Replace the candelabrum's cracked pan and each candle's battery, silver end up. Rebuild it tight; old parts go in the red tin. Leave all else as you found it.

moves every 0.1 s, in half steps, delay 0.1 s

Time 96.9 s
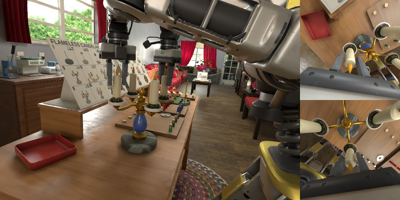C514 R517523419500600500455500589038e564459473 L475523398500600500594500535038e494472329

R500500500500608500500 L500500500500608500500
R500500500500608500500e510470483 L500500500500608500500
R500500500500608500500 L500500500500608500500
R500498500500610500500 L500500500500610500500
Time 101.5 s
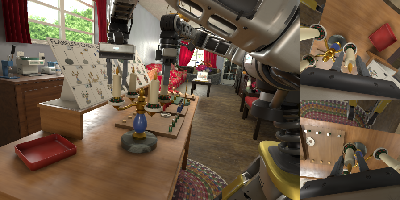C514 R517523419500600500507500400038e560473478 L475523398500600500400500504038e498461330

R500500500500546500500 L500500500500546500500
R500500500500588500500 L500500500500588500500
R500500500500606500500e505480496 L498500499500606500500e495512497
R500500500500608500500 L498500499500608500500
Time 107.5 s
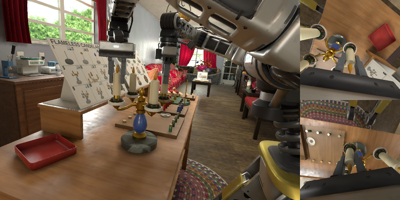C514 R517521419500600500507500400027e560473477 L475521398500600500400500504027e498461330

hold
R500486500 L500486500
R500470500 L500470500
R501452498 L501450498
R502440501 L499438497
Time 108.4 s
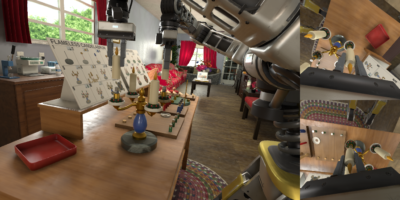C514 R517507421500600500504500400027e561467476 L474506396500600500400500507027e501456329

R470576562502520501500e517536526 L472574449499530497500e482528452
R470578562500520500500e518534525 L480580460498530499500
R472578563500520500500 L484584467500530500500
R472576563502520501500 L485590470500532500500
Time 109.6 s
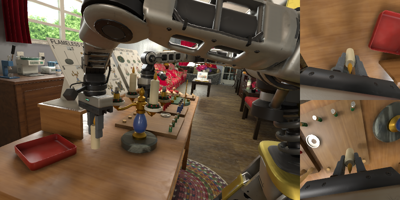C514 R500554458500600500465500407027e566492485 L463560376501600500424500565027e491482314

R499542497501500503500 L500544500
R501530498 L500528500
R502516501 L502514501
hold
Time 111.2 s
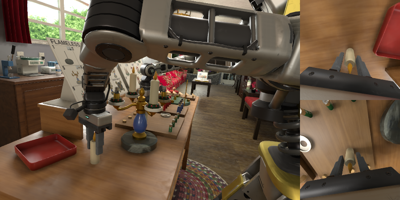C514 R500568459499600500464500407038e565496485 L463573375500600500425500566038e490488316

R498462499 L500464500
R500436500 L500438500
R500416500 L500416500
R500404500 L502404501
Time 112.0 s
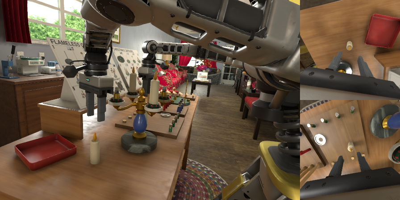C514 R501541460499600501459500409042e568485486 L464543378498600500427499569049e493474313

R529520529500532500507 L520422556493526516508
R530530532500534500500 L526426558493528516500
R531532535500534500506 L532434559493528516500e524454549
R533534534500534500500 L543448556493528516500
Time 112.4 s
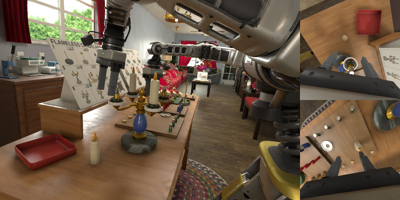C514 R507543466500600500441500419056e576487490 L468528388487599496441496580072e496465323

R532532533500534500507 L556462554493530516500
R532532533501534498500e535506512 L567476552493530516500
R532534533500534500504e532504509 L576490548493528516500
R532532533500534500500 L583504545494528515500
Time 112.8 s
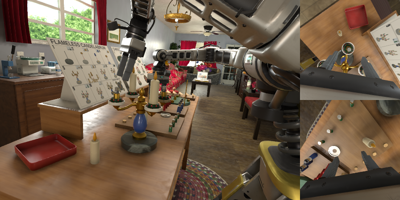C514 R515552474500600500420500440069e584489493 L481517402472596495464494593072e502457333

R533532534500534500500 L587510542494528515500
R532534533500534500500 L588512540494526515500
R532532533500534500500 L587512542495526516500
R531530530500532500500 L583512540495526513500
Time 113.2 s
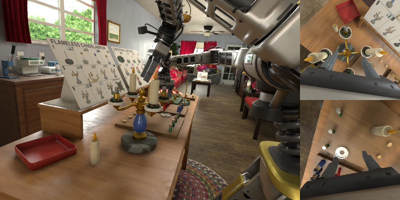C514 R522559481500600500407500463073e592492495 L500518411459591497485496599072e508452344

R525526524500528500500 L570510535496522511500
R518518517500518500500 L549508522497514510500
R509510512500510500500 L527504514497508505500
R504504505 L510502506
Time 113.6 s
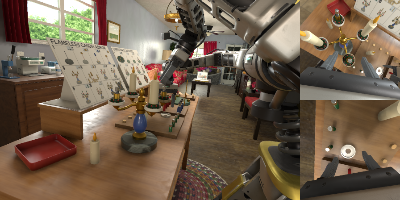C514 R528565487500600500401500483073e597494496 L515520419451587501501499600072e516450354

L502500501
hold
hold
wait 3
R503510499 L500516500
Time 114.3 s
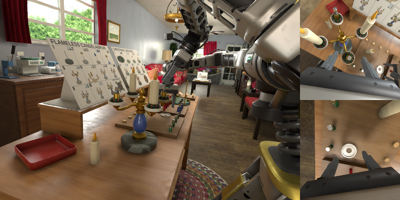C514 R528565487500600500401500485073e598494496 L516520419450587501502500600072e517451356

R507524500 L499536502
R506542501 L499560502
R502554501 L502572501500502500500
R500546500 L502562501
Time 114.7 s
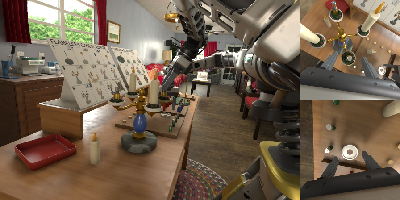C514 R529570487500600500401500485073e598495496 L516528419450587501502500600072e516454358

R501530498 L500542500
R501516498 L501520498
hold
L500500500
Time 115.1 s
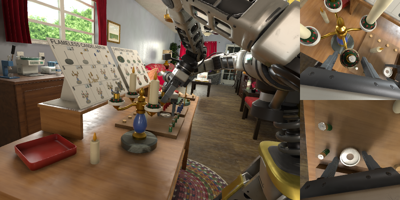C514 R529578487500600500401500485073e596498496 L516538419450587501503500600072e515458361

R500498500500502500460 L500500500500500500460
R500498500500502500460 L500500500500500500460
R500500500500500500460 L500500500500500500460
R500500500500500500490 L500500500500500500490
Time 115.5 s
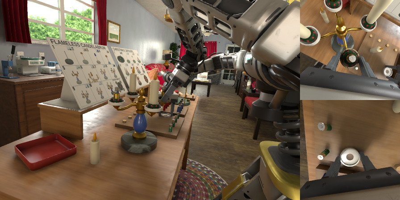C514 R529578487500600500401500486057e596498496 L516538419450587502503500600056e515458361

R500500500500500500490 L500500500500500500490
R500500500500500500490 L500500500500500500490
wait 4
R500484500 L500484500
R500466500 L500468500
R499446495 L500454500
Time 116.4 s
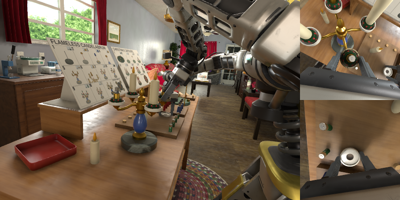C514 R529575487500600500401500485057e597497496 L516536419450587502503500600055e515457360

R497432486 L498446499
R494422466e498472499 L500442500e503486490
R492416447 L500442500e510472483
R488414437 L498442499
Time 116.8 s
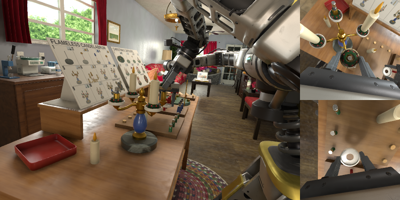C514 R528560482500600500401500486057e598493496 L517524419450587501503500600055e515453357

R489414436 L495444497
R489414436 L474456482
R488414435 L452468464
R488418430 L431478447
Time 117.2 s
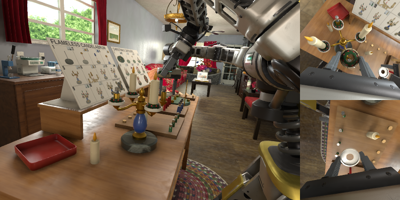C514 R526543470500600500401500486057e594487495 L514514418450587502503500600055e516448352

R487424425 L418482438
R485436416e446458477 L415486435
R485450407 L413488434
R485468400 L412492436
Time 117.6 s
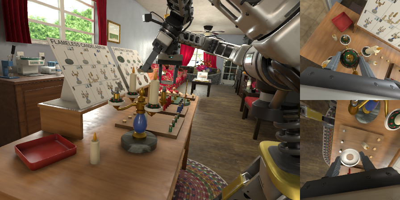C514 R522525450500600501401500486057e583479491 L495509403450587502503500600055e509447335

R482482396 L410500440
R481490398 L411518447
R484496406e439476454 L412538457
R489500433 L417558467
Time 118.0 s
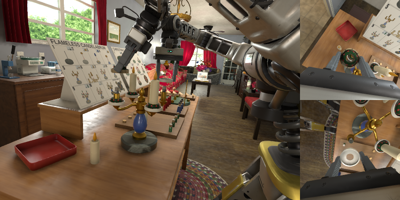C514 R519521428500600501401500485057e568473483 L475511391451587502503500600055e503452320

R492500458 L423570477e478538487
R496500479 L429580486
L434584489
L434586489
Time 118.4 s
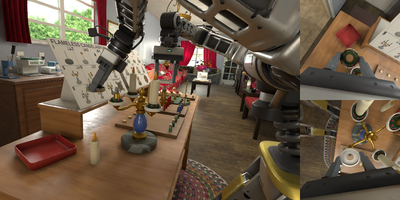C514 R517521420500600500401500486057e561470477 L460525386451587501503500600055e498461316

L433586491
L435586492
L435586492
L434586493e488552523
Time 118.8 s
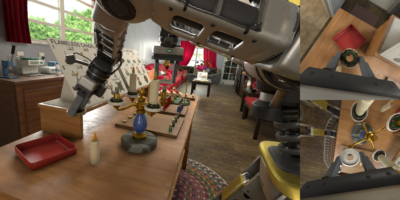C514 R517521420500600500401500486057e561470477 L443547384451587501503500600055e493473318

L434586493
L439580494
R500500500 L443574494
L458556496
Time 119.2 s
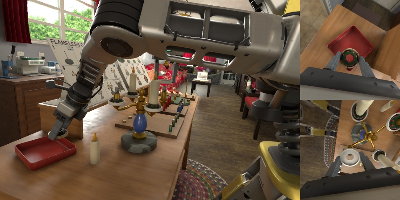C514 R517521420500600500401500486057e561470477 L429565381451587501503501600055e490486324

L475534499
L489514503
hold
hold
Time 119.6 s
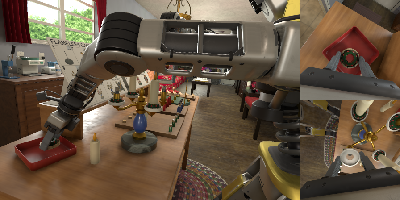C514 R517521420500600500401500486057e561470477 L424572381450587502503500600055e490494327

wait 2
R500502500 L499500502
R501504498 L497500505
R501508498 L499504506
R501510498 L501508503
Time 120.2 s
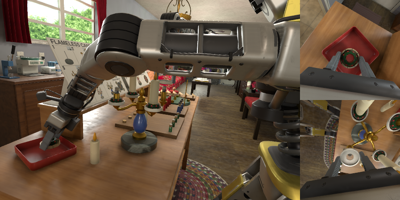C514 R517521420500600500401500486057e561471477 L424572381450587502503500600055e490495328

R500510500 L499508502
R500510500 L500508500
R500510500 L502510501
R500510500 L500512500
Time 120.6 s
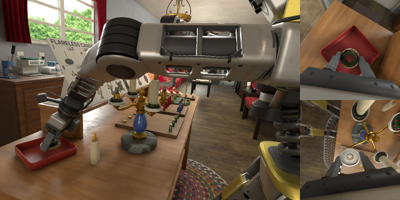C514 R518524419500600500401500486057e560472477 L423574382450587502503500600055e490496329

R500512500 L500510500
R500512500 L500510500
R500512500 L500510500
R500510500 L500510500
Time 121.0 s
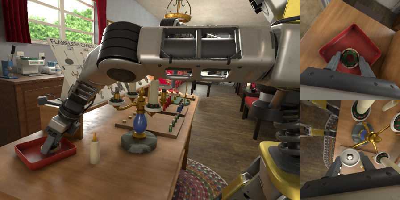C514 R517526419500600500401500486057e560473477 L424576382450587502503500600055e491498329

R500510500 L500510500
R500510500 L500510500
R500510500 L500510500
R500510500 L500510500
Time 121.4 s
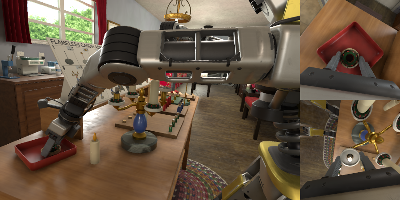C514 R517529419500600500401500485057e560474478 L424579382450587502503500600055e491499330

R500512500 L500506500
R500512500 L500502500
R500510500
R500510500
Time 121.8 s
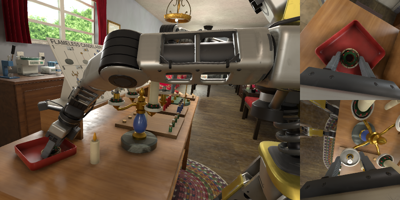C514 R517531419500600500401500486057e559475478 L424580382450587502503500600055e491500330

R502510501
R502512501
R500512500
R500510500
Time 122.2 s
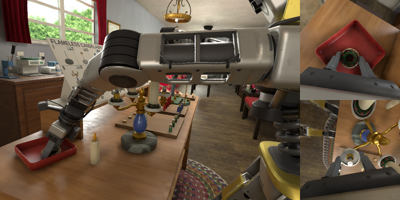C514 R518534419500600500401500486057e559476478 L424580382450587502503500600055e491500330

R500510500
R500510500
R500510500
R500510500
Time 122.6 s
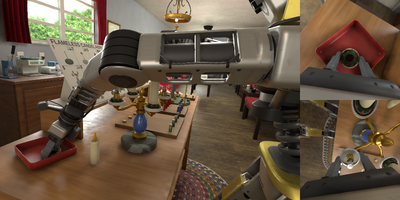C514 R518536419500600500401500486057e559478478 L424580382450587502503500600055e491500330

R500512500
R500512500
R500508500
hold
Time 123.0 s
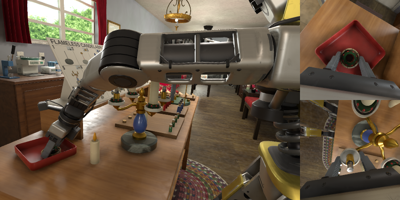C514 R518538419500600500401500486057e559479478 L424580382450587502503500600055e491500330

hold
hold
R500500500 L500500500500500500512
hold
hold
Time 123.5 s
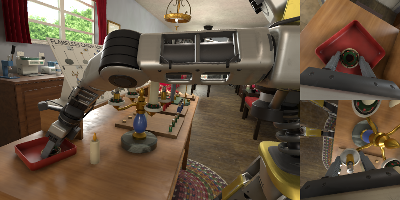C514 R518539419500600500401500486057e559479478 L424580382450587502503500600058e491500330

hold
L500498500
L500492500
L500486500
L500486500
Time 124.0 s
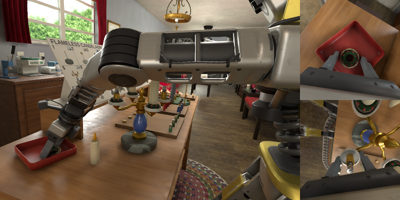C514 R518539419500600500401500486057e559479478 L424579382450587502503500600067e491500330

L500490500
hold
hold
R500500500500500500511 L500500500500500500460
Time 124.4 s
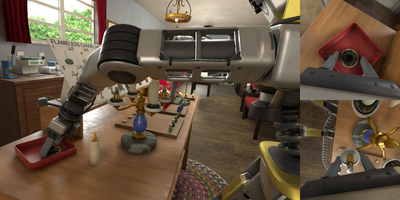C514 R518539419500600500401500486057e559479478 L424577382450587502503500600067e491498330

L500500500500500500460
L500500500500500500460
L500500500500500500490
L500500500500500500490
L500500500500500500490
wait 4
R500484500 L500486500
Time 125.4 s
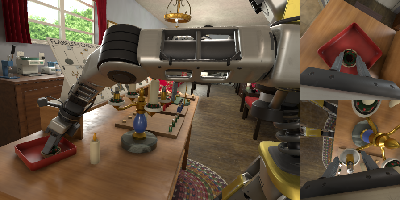C514 R518539419500600500401500486068e559479478 L424577382450587502503500600039e491498330

R500466500 L500470500
R500436500e508466495 L501450498
R500412500e510454492 L504436500
R501398503e512454491 L515426506
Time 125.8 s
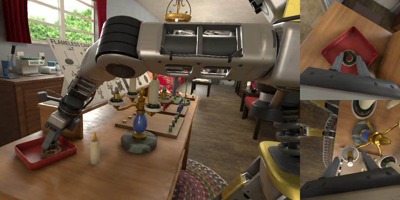C514 R518534420500600500401500486068e560475478 L424573382450587502503500600039e490494328

R505404512500498500493e516460496 L531428514
R518454536500486500500 L548426521
R528510563500476500488 L558422523
R533548578499472497500 L562422525
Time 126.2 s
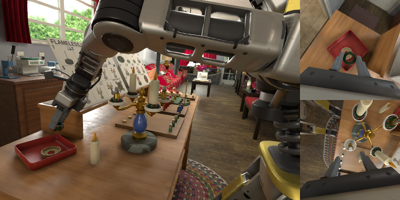C514 R519513423500600500402500481061e564468479 L430554385450587502503500600039e491483324

R533564578501470498493 L561422527e514444499
R534570576500472500500 L564422526e517444503
R536570577500472500494 L564422526e519448504
R536570577500472500500 L564422526
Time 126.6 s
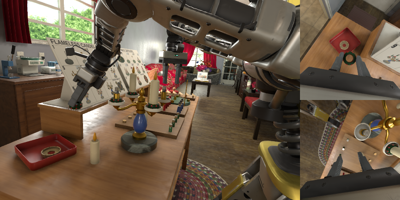C514 R527526440500600500408500460048e578479490 L444537390450587502503500600039e494470323

R534570576500472500494 L563422528
R533568578502472501500 L565422527
R535568579502472501500 L567428528
R536568577501472498500 L575438531
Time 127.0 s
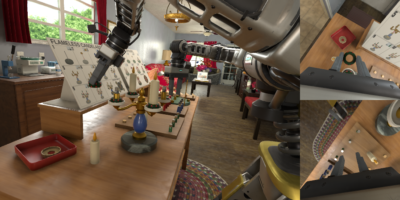C514 R534542457500600499419500441036e596488495 L458519396450587502503500600039e498460325

R534568576501472498500 L583452536
R532566575500472500500 L589472539
R530560567500474500500 L593492539
R521544550502482501500 L593508539e526480546
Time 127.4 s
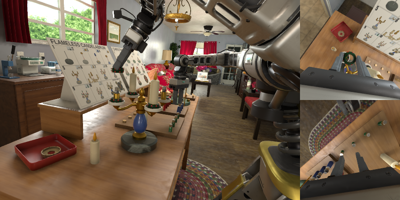C514 R542557474501600499433500425036e610494496 L476509403450587502503500600039e504453331

R514528532502488501500 L591520538
R507514516 L591526538
L591528538
L588526536
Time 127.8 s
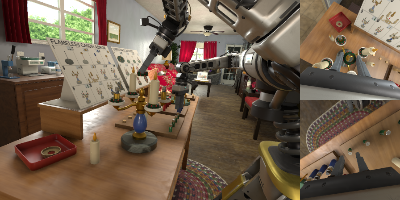C514 R546564482500600500441500419036e615495495 L497512412450587501503500600039e509450342

L580524534
L559518526
L535510516
L516504507
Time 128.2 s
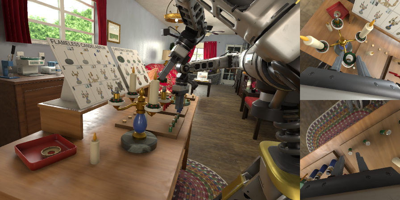C514 R546564482500600500441500419036e615495495 L513517418450587501503500600039e516450354

hold
hold
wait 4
R500502500 L500502500
R501504498 L501504498
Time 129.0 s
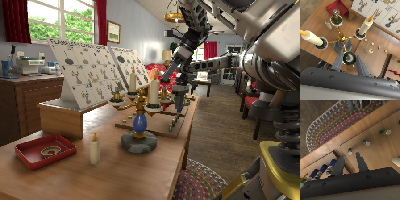C514 R546564482500600500441500419036e615495495 L516518420450587502503500600039e517450355

R501508498 L501508498
R500510500 L501510498
R500510500 L500510500
R500510500 L500510500
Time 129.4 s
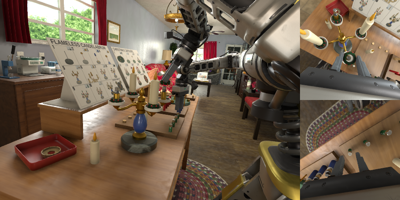C514 R546565482500600500441500419036e615496495 L516519419450587502503500600039e516451355

R500512500 L500510500
R500510500 L500510500
R500510500 L500512500
R500510500 L500512500
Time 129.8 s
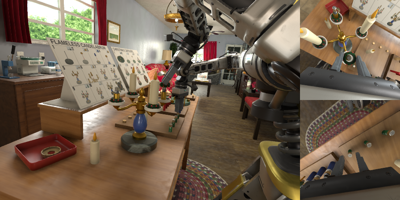C514 R546568482500600500441500419036e614496496 L516522420450587502503500600039e516452356

R500510500 L500510500
R500510500 L500510500
R500510500 L500510500
R500510500 L500510500
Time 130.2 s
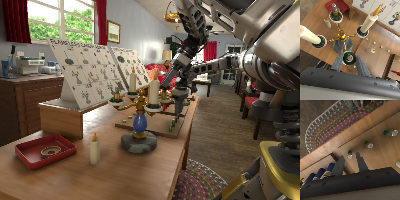C514 R546570482500600500441500419036e614497496 L516524419450587501503500600039e516453356

R500510500 L500510500
R500510500 L500512500
R500510500e496494502 L500512500
R500510500 L500510500
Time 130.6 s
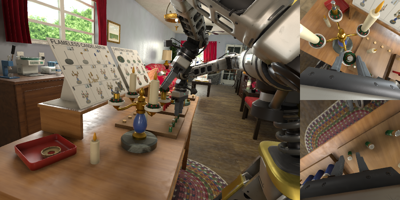C514 R546572482500600500441500419036e613497496 L516526420450587502503500600039e515454357

R500506500 L500510500
L500510500
L500510500
L500510500
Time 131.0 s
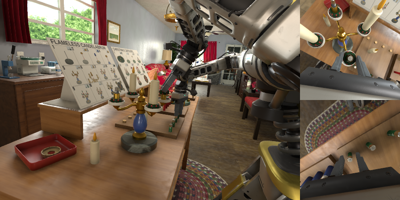C514 R546574482500600500441500419036e613496496 L516529420450587501503500600039e515455358

L500510500
L500510500
L500510500
L500512500
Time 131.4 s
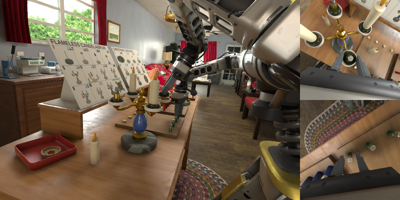C514 R546574482500600500441500419036e613496496 L516531420450587502503500600039e515456359

L500512500
L500510500
L500510500
L500510500
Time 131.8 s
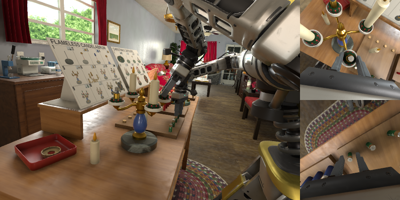C514 R546574482500600500441500419036e613496496 L516534419450587501503500600039e515457359

L500508500
hold
hold
L500502500501500498511
